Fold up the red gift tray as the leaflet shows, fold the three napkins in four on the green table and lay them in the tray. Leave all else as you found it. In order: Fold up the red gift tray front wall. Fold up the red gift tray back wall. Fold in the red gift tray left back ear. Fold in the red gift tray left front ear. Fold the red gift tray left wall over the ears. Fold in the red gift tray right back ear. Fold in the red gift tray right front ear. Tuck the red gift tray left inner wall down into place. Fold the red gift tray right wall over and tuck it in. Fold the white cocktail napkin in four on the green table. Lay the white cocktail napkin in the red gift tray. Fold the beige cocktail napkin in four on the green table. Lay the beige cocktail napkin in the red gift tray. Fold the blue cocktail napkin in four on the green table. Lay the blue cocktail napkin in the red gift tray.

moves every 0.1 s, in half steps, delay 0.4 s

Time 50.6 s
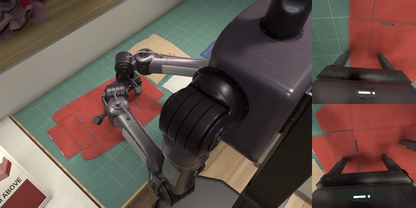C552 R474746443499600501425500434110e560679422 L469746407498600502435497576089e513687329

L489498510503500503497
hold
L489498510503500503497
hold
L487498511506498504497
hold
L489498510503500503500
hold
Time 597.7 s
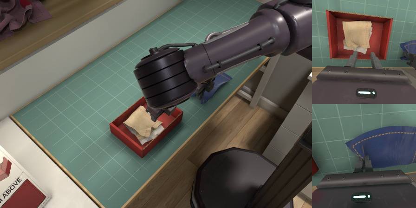C552 R550747450504600509567491574006e621654472 L505720406490597520568492573041e505598339

R509506505501500498500
hold
hold
R502498501500500500500
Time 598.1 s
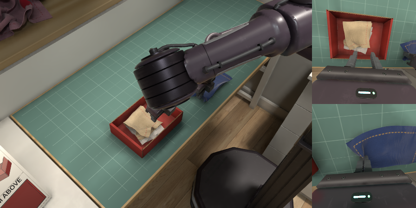C552 R551747450504599510567490574003e621654472 L505720406490597520568492573041e505598339

hold
hold
hold
hold
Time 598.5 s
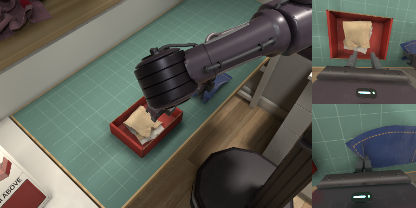C552 R551747450505599510567489574004e621654471 L505720406490597520568492573041e505598339

R503500499500500500495
hold
hold
hold
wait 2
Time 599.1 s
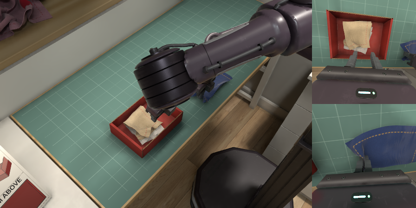C552 R551747450505599510567489574004e621654471 L505720406490597520568492573041e505598339

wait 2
R502494501499500502500
R502488501496500503500
R504480500494498503500
R505474503494498503500
R508472506493500505500
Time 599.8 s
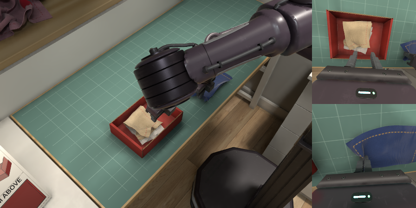C552 R551746450505599510567490574003e621655472 L505720406490597520568492573041e505598339

R508472506490500506500
R512472511489500508500
R515472515486500509500
R518478517485500510500
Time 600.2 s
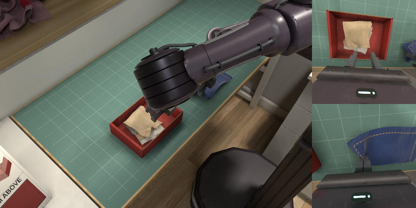C552 R551741451502600505567496575003e626656473 L505720406490597520568492573041e505598339

R519484519485500510500
R521488520484500512500
R521488520485500515500
R521492520483500516500
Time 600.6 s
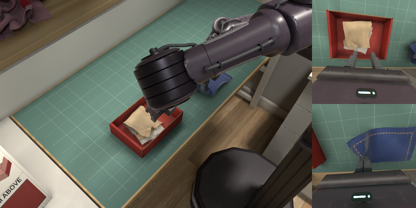C552 R554735454495600495566507574003e634657477 L505720406490597520568492573041e505598339

R520494522483500516500
R523498521483500514500
R522500523485500515500
R521502520483500516500
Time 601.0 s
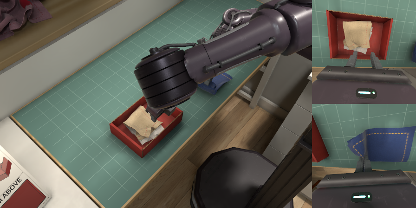C552 R558733458485597483565523573003e645656482 L505720406490597520568492573041e505598339

R519502519483500516500
R518504517486500513500
R513504514491500509500
R508502506495500504500
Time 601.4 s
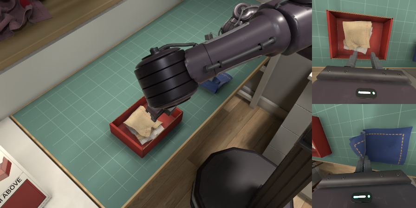C552 R562733463474592471561539569003e655654486 L505720406490597520568492573041e505598339

hold
hold
hold
R505500503495500504500
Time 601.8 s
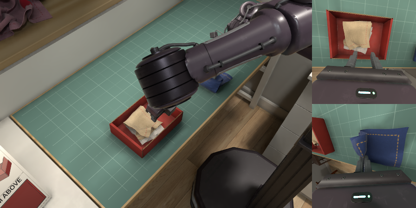C552 R565734466468587464558548565003e660652488 L505720406490597520568492573041e505598339

R510500507492500507500
R516502513490500510500
R518504517486500513500e517496498
R518506517484500512500
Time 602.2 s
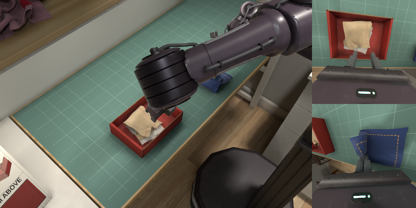C552 R565734466467587463558550565003e661652488 L505720406490597520568492573041e505598339

R517506516487500511500
R516506517487500511500
R514506517487500511500
R512506516490500510500
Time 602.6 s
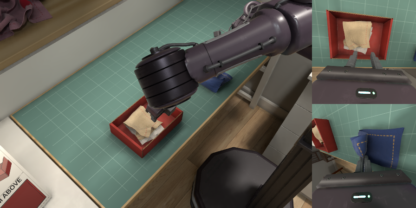C552 R568735469460580456554559560003e664651488 L505720406490597520568492573041e505598339

R513508514491500509500
R511510513491500509500
R509510509492500507500
R507510508494500506500
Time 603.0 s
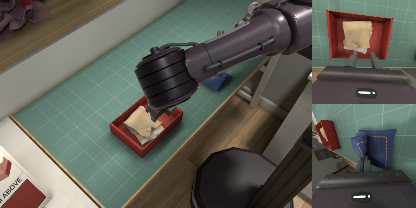C552 R571736473454572448548569554003e665651489 L505720406490597520568492573041e505598339

R507512508494500506500
R506512506495500504500
R503508504496500503500
R502504501
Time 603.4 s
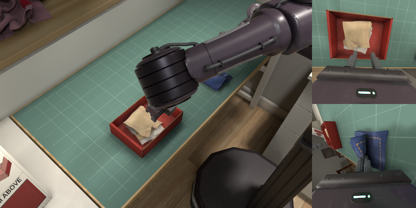C552 R573739476450566444544576549003e663650490 L505720406490597520568492573041e505598339

R503500499
hold
hold
hold
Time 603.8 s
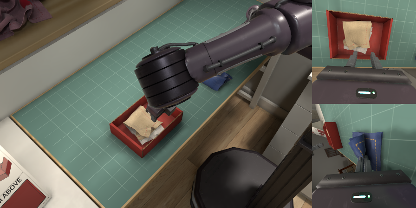C552 R573741477448563442542578547003e661651490 L505720406490597520568492573041e505598339

R503498499500500500510
R503498499500500500515
R503496499
R502496501
hold
R504498502
hold
R504498500
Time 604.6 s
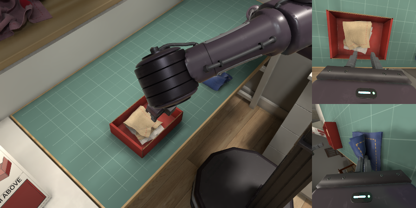C552 R573741477448563442542578547003e661651490 L505720406490597520568492573041e505598339

R507498504
R510500507
R512498511
R517498514
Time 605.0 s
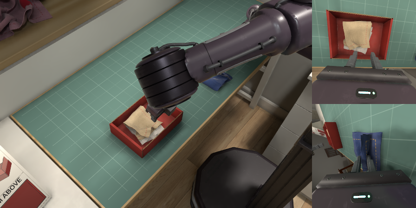C552 R574741477448563442542578547018e661650491 L505720406490597520568492573041e505598339

R520498518
R520496518
R518494521
R519494524502500501503
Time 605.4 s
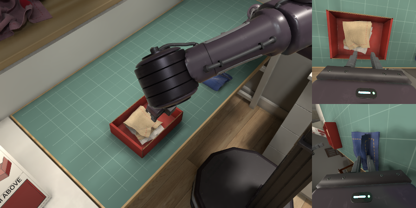C552 R576740479448563442542578547018e662650492 L505720406490597520568492573041e505598339

R522490527504500497500
R523484528505500496504
R524480531508500493500
R523476533509500491505
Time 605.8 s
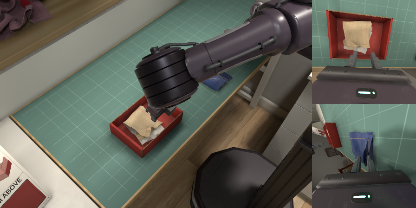C552 R580740484448563442542578547018e664648494 L505720406490597520568492573041e505598339

R521472534512500491500
R518470535514500487509
R514466537517500484500e516484513
R509464539518500483504
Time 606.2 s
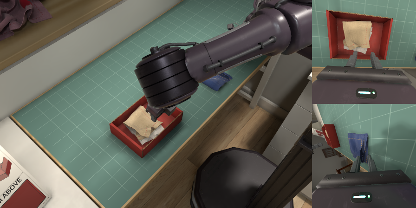C552 R584736491451568445545573551026e669644497 L505720406490597520568492573041e505598339

R507468533517500486500
R503476524512500491500
R502488513507500495500
hold
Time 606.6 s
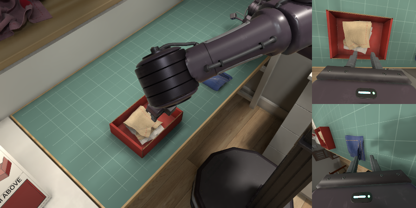C552 R588729499459579454552562559039e674640500 L506720406490597520568492573041e505598339

hold
hold
R496498482501500498500
R491500466502500496496
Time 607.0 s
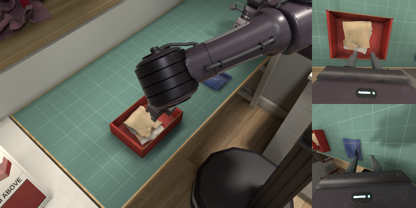C552 R588725504464585461556553563040e675638501 L505720406490597520568492573041e505598339

R486504449505500496500
R481506438507500495493
R480508435508500493500
R480510439508500493500
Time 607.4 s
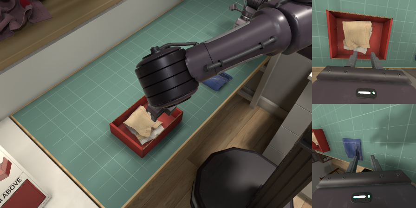C552 R587725502465585461557552564040e675638501 L506720406490597520568492573041e505598339

R482514445507500495500
R483516448507500495496
R484516449508500493500
R483518452508500493500
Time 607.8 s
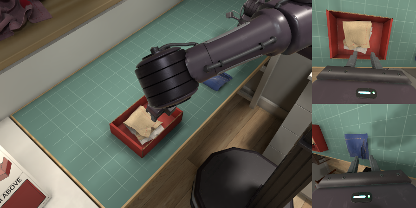C552 R582727487470589466559545567033e673642497 L505720406490597520568492573041e505598339

R485522456508500493500
R487526461508500493500
R492528473508500493500
R499528486507500495497
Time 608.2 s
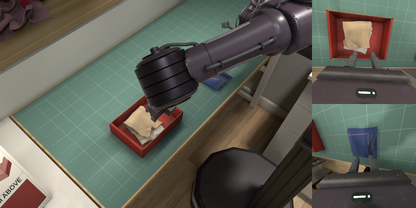C552 R578732476474592472561538569029e669647493 L505720406490597520568492573041e505598339

R503526495505500496500
R506522501505500496500
R507516504504500497500
R511512508504500497500
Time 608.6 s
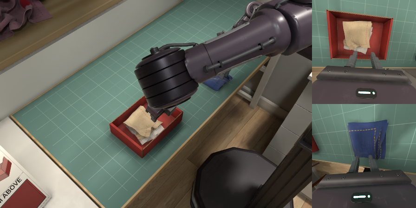C552 R576738469479595477563531571029e664651489 L505720406490597520568492573041e505598339

R512508511504500497500
R513506514504500497500e500502496
R512508511504500497500
R510508507505500496500
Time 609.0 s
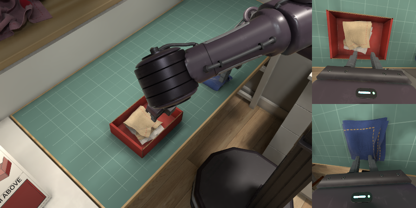C552 R577742470482596480564527572026e663651489 L505720406490597520568492573041e505598339

R508506506
R505504503503500499500
hold
R503500499501500498500
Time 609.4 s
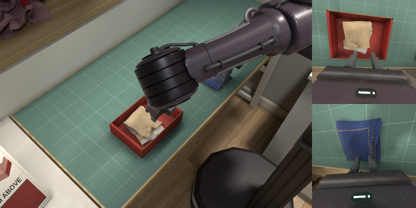C552 R579744472484597483565523573026e663651488 L505720406490597520568492573041e505598339

hold
hold
hold
R502502501
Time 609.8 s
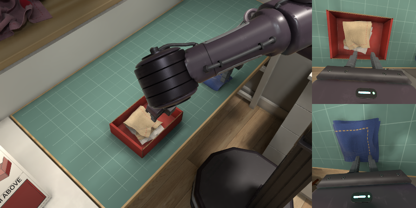C552 R580745473486598484565521573026e663651489 L505720406490597520568492573041e505598339

R502504501
hold
R504504502
hold
R504502502
